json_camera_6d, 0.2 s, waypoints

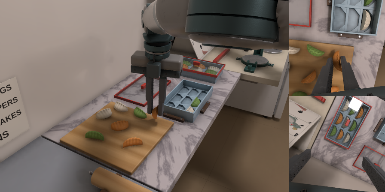R 130 -317 1039, 0 87 50, -19 49 -85, 128. L 32 39 753, 0 86 50, 96 14 -23, 20. Camera 473, 0 -86 -50
{"right": {"position": [0.130, -0.317, 1.039], "rotation": [0.981, 0.099, -0.168, -0.195, 0.492, -0.849], "gripper": 0.128}, "left": {"position": [0.032, 0.039, 0.753], "rotation": [0.274, -0.484, 0.831, 0.962, 0.142, -0.235], "gripper": 0.020}}

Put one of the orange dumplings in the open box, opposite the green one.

{"right": {"position": [0.130, -0.317, 1.039], "rotation": [0.981, 0.100, -0.168, -0.195, 0.493, -0.848], "gripper": 0.128}, "left": {"position": [0.038, 0.026, 0.756], "rotation": [0.091, -0.503, 0.860, 0.996, 0.035, -0.085], "gripper": 0.018}}
